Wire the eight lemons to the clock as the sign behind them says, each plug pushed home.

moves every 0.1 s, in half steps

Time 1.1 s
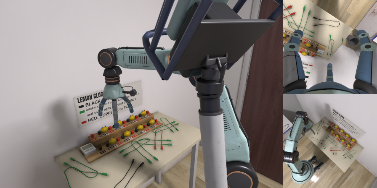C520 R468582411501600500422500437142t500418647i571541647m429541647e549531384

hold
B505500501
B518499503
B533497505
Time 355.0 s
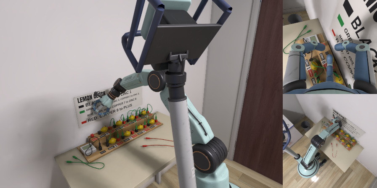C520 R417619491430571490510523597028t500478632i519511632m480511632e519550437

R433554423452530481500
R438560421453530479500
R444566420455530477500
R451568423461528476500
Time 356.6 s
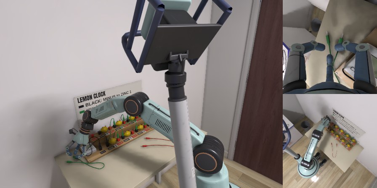C520 R392664449457584467568554549028t500478632i519511632m480511632e489578432

R483504492502508500500
R468508484502516500500
R459516479500520500500
R461524480500520500500
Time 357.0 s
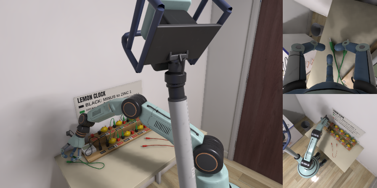C520 R385667446454584473574554541028t500478632i519511632m480511632e487580430

R474528487500512500500
R485526494502510502500
R498516498500532500500
R504506500500558500500
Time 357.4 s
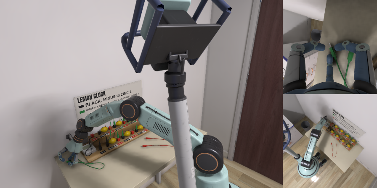C520 R382671445451585480579553531028t500478632i519511632m480511632e485581428

R508500501500568500500
R508500501500568500500
R504504500500546500500
R502508500
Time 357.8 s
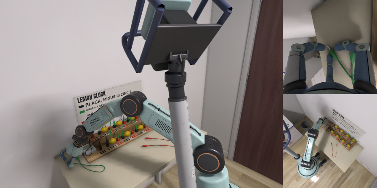C520 R383672445446584503584554494028t500478632i519511632m480511632e487573422

R502510502
Rm501501501
R500508500i500503501
hold
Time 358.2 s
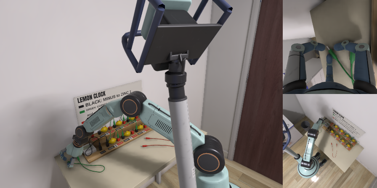C520 R383672446447584504584553493027t500478632i519509632m481510632e487573421

hold
R504506498500508500500i500504501
R507504495500518500500m500503501
R509502493498520500500i500504502m500503502
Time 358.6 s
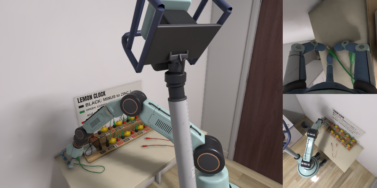C520 R384672445447584509583554486027t500478632i519510632m482510632e487572420

R512502497496516500500
R508506501496510500500
R504510502i501503501m499502501
R502512500
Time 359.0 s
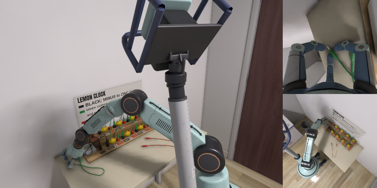C520 R385672445447584510582554480027t500478632i518510632m482511633e488570420

hold
Ri502504501
hold
R502508500i502505502m498502501
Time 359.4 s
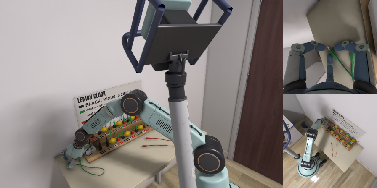C520 R385672445447584511582554480027t500478632i519510632m482511633e487570419

R502498502
R502488502
R500488502m499500500
R500492500i500499499m501499499
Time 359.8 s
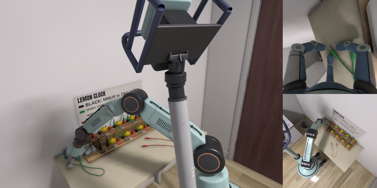C520 R386670445447584510582554480031t500478632i520515634m480512633e488569419

Ri499497499
hold
hold
hold
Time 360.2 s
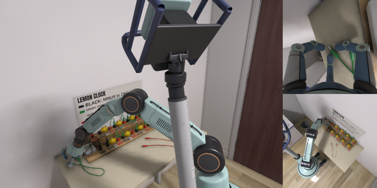C520 R386670445447584510582554480029t500478632i519512633m481512633e488569419

hold
hold
Rt500504500i495497500m504497500
hold
Rt500504500i495497499m504497500
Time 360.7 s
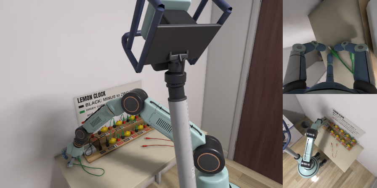C520 R386670445447584510582554480022t500481632i516510633m483510633e488569419

Rt500504500i495497499m504497500
Ri496497500m504497500
Rt500504500i496497500m504498500
Rt500504500i496497500m505498500
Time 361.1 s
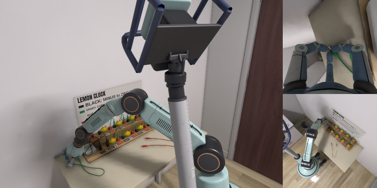C520 R386670445447584510582554480012t500485633i511507633m488507633e488569419

Rt500504500i496497500m505498500
Rt500504500i496497500m505497500
Rt500504500i496497500m505497500
Rt500505500i496498500m505497500
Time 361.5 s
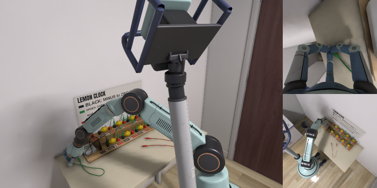C520 R386670445447584510582554480001t500490633i507504633m493504633e488569419

Rt500505500
Rt500503500i498500499m502499499
Rt500503498i494497496m505497496
Rm506497496
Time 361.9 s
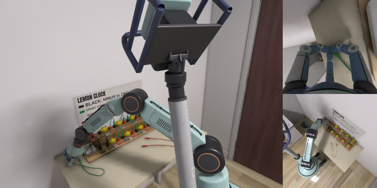C520 R386670445447584510582554480000t500492634i507504634m494504634e488569419

hold
hold
Rt500503498
Rt500501498i496499497m504498497
Rt500495499i502503498m497502498
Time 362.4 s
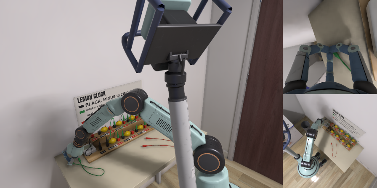C520 R386670445447584510582554480000t500492633i507503634m494503634e488569419

Rt500488501i510507499m490506499
Rt500487500i512508499m487507499
hold
hold
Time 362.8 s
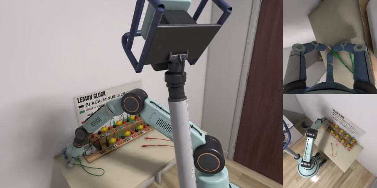C520 R386670445447584510582554480024t500479633i517510632m483509632e488569419

hold
hold
hold
hold
R500482500500498500500
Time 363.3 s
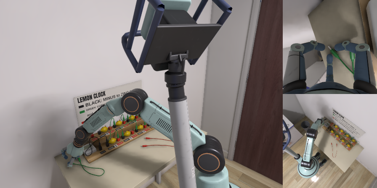C520 R386669445447584510582553480028t500478633i519511632m481511633e488569419

R502466500504494500500
R502470500518474496500
R502484500531452492500
R500490500543436489500
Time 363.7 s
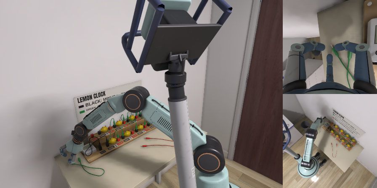C520 R386664445448585511585551510028t500478633i519511632m481511633e490566419

R502492500549428488500
R502492498553420486500
R502494498553418486500
R502494498551420486500
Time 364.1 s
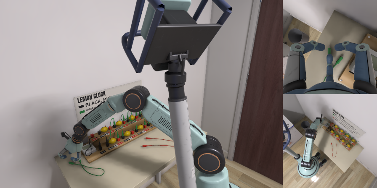C520 R386662445449585513564527572028t500478633i519511632m481511633e490565418

R502494498552420484500
R502494500552420484500
R502496500552418482500
R504496498552418482500
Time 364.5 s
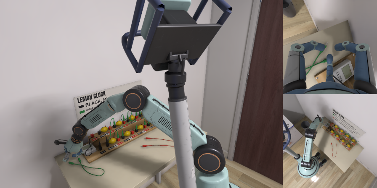C520 R387661445451586516517492598028t500478633i519511632m481511633e491564417

R504494498550420482500
R504494498550418480500
R504496498550418480500
R504498498550420480500
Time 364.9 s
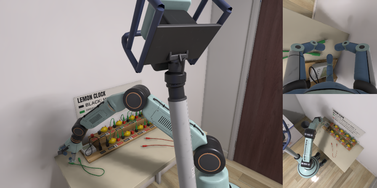C520 R388660444452586519450456574028t500478633i519511632m481511633e491563416

R504496498550420478500
R504496498550420478500
R504498498550418476500
R504500498549418474500
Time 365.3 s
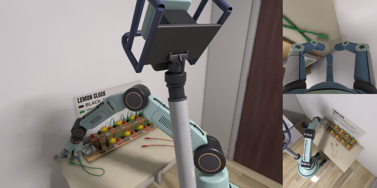C520 R389660444455586523414451513028t500478633i519511632m481511633e491563415

R504500498547420474500
R506500497547420474500
R506498497547418474500
R506500497547420472500
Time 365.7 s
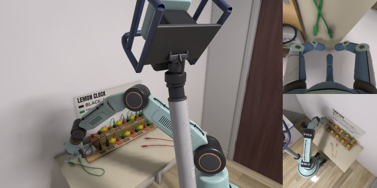C520 R390659444456586526420475446028t500478633i519511632m481511633e491562413

R506500495547418472500
R504502496545420471500
R504500498545420471500
R506502497545420471500
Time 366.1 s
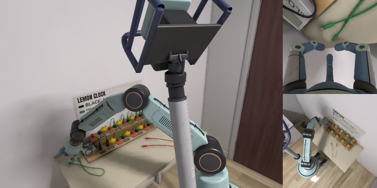C520 R391660443458586529465515407028t500478633i519511632m481511633e491562412

R506502497547420468500
R506502497545422469500
R506504495542422467500
R506504495539430471500
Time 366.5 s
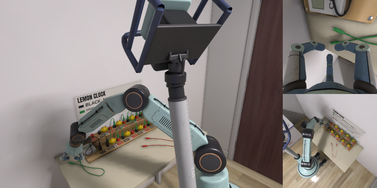C520 R393660442460586533527545415028t500478633i519511632m481511633e491562411

R506504497533438474500
R506504497526452479500
R504502498520462484500
R502502500513478490500
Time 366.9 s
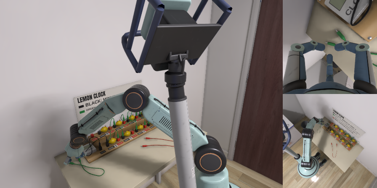C520 R393661442461585535557552437028t500478633i519511632m481511633e491561410

hold
R500500500
hold
R500500500500498500500
R494508501498488498500
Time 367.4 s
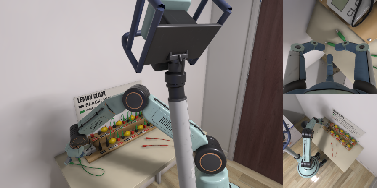C520 R394661442461585536560553441028t500478633i519511632m481511633e491561410

R486516500498474496500
R482520502500462498500
R484522502500456500500
R486526502502458502500
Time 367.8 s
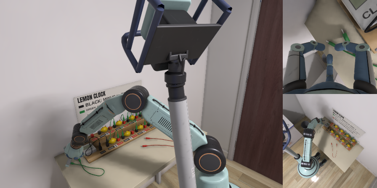C520 R391665442456586526573551454028t500478633i519511632m481511633e490564414

R486528502504464504500
R488528501504478504500
R492526503
R499516506
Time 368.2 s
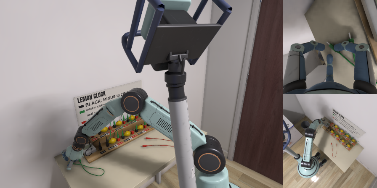C520 R388670442450584518580554472028t500478633i518510632m481511633e488567416

R505510509
R503510508i502503502
R502512504
R502510500
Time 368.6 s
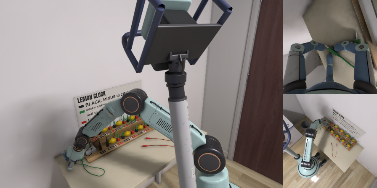C520 R388672443449584518580554472027t500478633i518510632m481510632e488568417

R500510500m500502501
Ri502504502
hold
R500508500m500503501
R500498500i502505502
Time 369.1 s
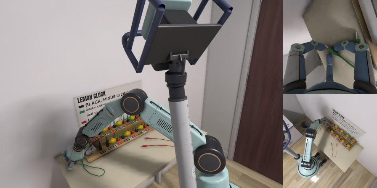C520 R388672443450585518580553472027t500478633i519509632m481509632e488568417

R502486502500496500500m500504501
R506486499502484500500m500502501
R506494495504482502500i501500500m500499500
R502500498502490502500i499498499
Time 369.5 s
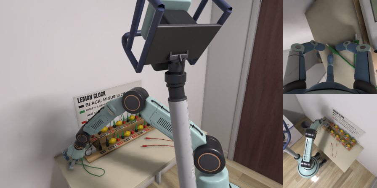C520 R389670443448584515582554479030t500478633i520514634m481512633e489566417

hold
R500498500i499498499
hold
hold
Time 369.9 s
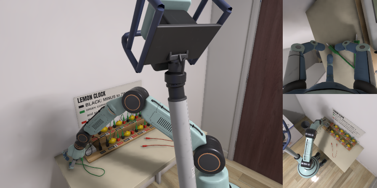C520 R389670442448584514582554480029t500478633i520511633m481511633e489566417

hold
Rt500505500i496497500m504497500
hold
Ri496498500m504497500
Rt500504500i495498500m505497500
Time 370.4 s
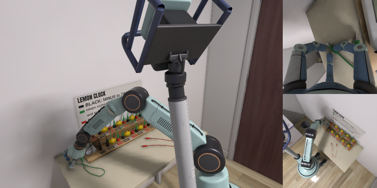C520 R389670442448584514582554480019t500482633i516509633m485508633e489566417

Rt500504500i495498500m505498500
Rt500504500i496497500m505498500
Rt500504500i496497500m505497500
Rt500504500i496497500m505497500
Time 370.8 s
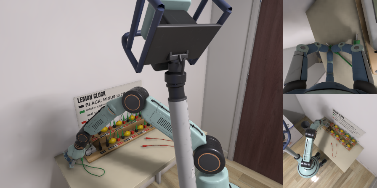C520 R389670442448584514582554480009t500487633i511506633m490506633e489566417

Rt500505500i495498500m505497500
Rt500505500i495498500m505497500
Rt500505500i495498500
Rt500501499i499499499m502499499
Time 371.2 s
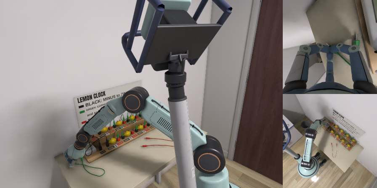C520 R389670442448584514582554480000t500492634i507504634m494503634e489566417

Rt500503498i496498497m505497497
Rm505497496
Rt500504498i495498497
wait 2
Rt500502498i497499498m503498497
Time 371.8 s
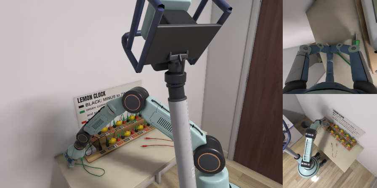C520 R389670442448584514582554480000t500492633i507504633m494503634e489566417

Rt500495500i503502499m496502499
Rt500488500i510506500m489506499
Rt500487500i512507499m487507499
Ri510506500m490506500
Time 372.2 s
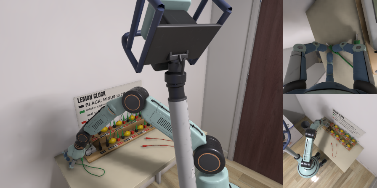C520 R389670442448584514582554480021t500481633i516509632m484509632e489566417

Ri505503500
hold
hold
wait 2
R500502500500506500500
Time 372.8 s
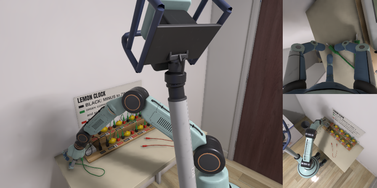C520 R389670442448584514582554480028t500478633i519511632m481511633e489566417

R500504500498512500500
R502506500498514500500
R502506502498512500500
R500506500498512500500
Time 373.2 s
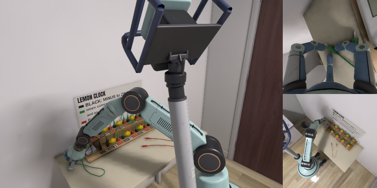C520 R389671443449584518580554473028t500478633i519511632m481511633e489567417

R500506500500512500500
R500510498500508498500
R502512496
R500512496
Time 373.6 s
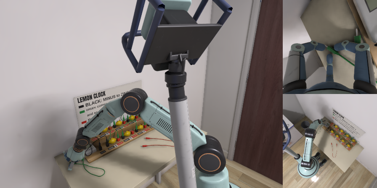C520 R389672443451585521578553468027t500478633i519509632m482510632e488567416

Ri500503501m499502501
hold
Ri499504502m498503502
Rt500506500i495501502m503500502
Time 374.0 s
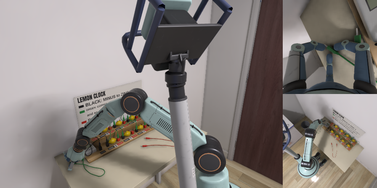C520 R389672442451585521578553468026t500478633i520508632m482509632e488567416

Ri495501501m503500501
Ri495500501m504499501
Rt500504499i495500500m504499500
Rt500504500i495500501m504499501
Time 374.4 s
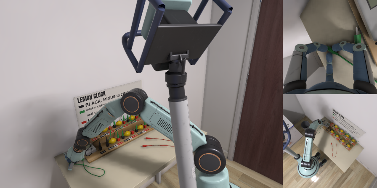C520 R389672442451585520578553467015t500485632i515506632m486507632e488567415

Rt500504500i495500500m504499500
Rt500498500i495499500m504499500
Ri500501500m505498500
Rt500501500i497500499m502500499
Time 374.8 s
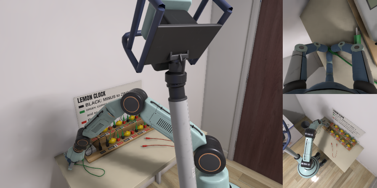C520 R389672442451585521578553468011t500484632i513505633m489505633e488567416

Rt500504498i494499496m505499496
Rt500505498m505499496
Rt500502499m505499497
Rm506498497
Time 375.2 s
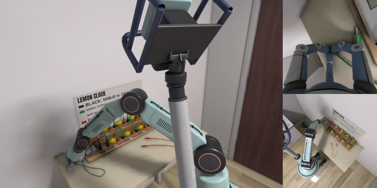C520 R389672442451585521578553468009t500488630i512505632m489505632e488567416

Rt500501501i493498496m507498496
Ri492498496m507498495
Rt500502500i491498495m508498494
hold
Rt500502500i490497493m510497493
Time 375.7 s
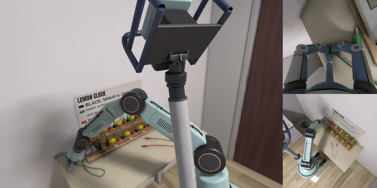C520 R389672442451585521578553468008t500489629i512505632m489505632e488567416

Ri489497493m511497492
R500506500t500502501i488497492m512496491
R500492500
R500474500i486497490m513496490
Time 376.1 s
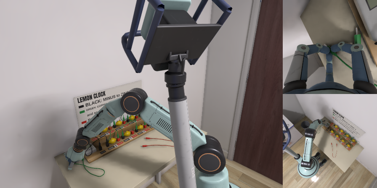C520 R389672442451585521578553467007t500490629i512505632m489505632e488567415

R506452499498506502500t500502501i486496490m514496489
R516436496494512503500t500502500i485496489
R531424490486522504500m515496488
R547414485480534504500i486496490m515496489
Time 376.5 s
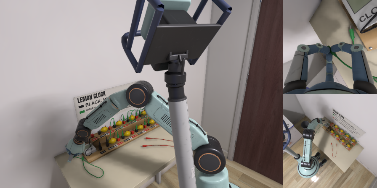C520 R394657441451585521572552454007t500491629i512505632m489505632e495558414

R562408481472546503500i485496489m514497489
R574404477466556504500t500500501
R582402474462566504500m515496488
R586404474458572505500
